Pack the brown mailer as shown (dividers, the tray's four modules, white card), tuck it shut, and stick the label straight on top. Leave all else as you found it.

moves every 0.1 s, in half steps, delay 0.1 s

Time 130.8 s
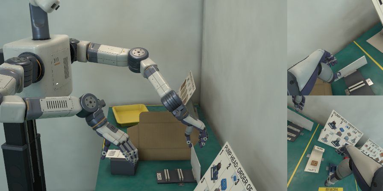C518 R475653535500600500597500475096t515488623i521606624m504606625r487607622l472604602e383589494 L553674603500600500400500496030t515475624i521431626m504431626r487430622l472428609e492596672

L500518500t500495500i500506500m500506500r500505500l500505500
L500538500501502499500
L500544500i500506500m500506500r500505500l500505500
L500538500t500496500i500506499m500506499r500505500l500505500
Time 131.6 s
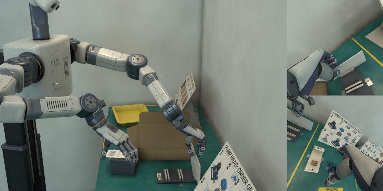C518 R475653535500600500597500475096t515488623i521606624m504606625r487607622l472604602e383589494 L553686603500600501400500497011t515468624i521442626m504443626r487440622l472438609e490604668

Lt500496500m500506500r500505500l500506500
Lt499496500i500505500r500505500l500506500
Lt499496500i500504499r500505500l501505500
Lt500498499i500502499r500508500l501507500
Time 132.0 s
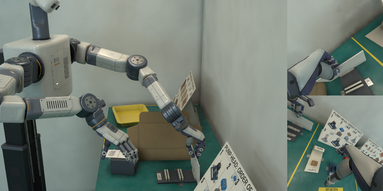C518 R475653535500600500597500475096t515488623i521606624m504606625r487607622l472604602e383589494 L553686603500600500400500497001t515464625i521448626m504448626r487446622l472445609e490604668

Lt501493497i499504498m500503498
Lt502488495i499506497m500504497
Lt502485495i499506498m500504498r501503499
Lr501504498
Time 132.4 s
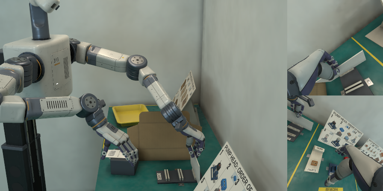C518 R475653535500600500597500475096t515488623i521606624m504606625r487607622l472604602e383589494 L553686603500600501400500497000t515463624i521450624m504449625r487450623l473451609e490604668

hold
Lt501487496
L500494500
L500468500500498500500
L500434503499496501500e513454518
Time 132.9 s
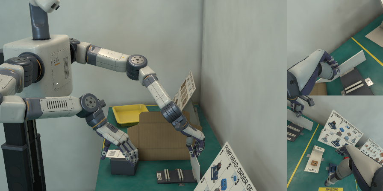C518 R475653535500600500597500475096t515488623i521606624m504606625r487607622l472604602e383589494 L553684603500600500400500497000t515463624i521450625m504449625r487451622l473451609e491602669

L499406507499486507500e513440518
L498392511498478514500e510438515
L496386513496474519500i500508497r500501500e508440512
L495384514498472520500e505440507
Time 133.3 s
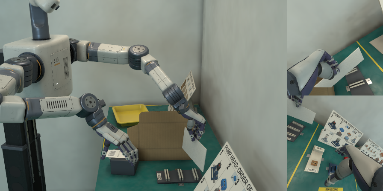C518 R475653535500600500597500475096t515488623i521606624m504606625r487607622l472604602e383589494 L552661605492600498402492483000t516462624i521448626m504450625r487453622l473451609e493589673

L495386514498474520500e500442503
L496384516496474519500e497442503
L494392521495472517500
L490400529492472517500
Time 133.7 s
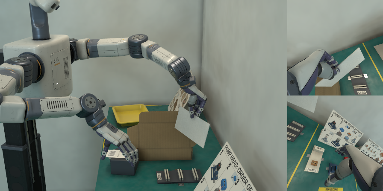C518 R475653535500600500597500475096t515488623i521606624m504606625r487607622l472604602e383589494 L550636608480598492409479464000t516462624i521448625m504450625r487452622l473451609e493577675

L483416542492474517500
L478432556492474517500r501502499
L471450569491474516500
L465468582491474516500e498482591
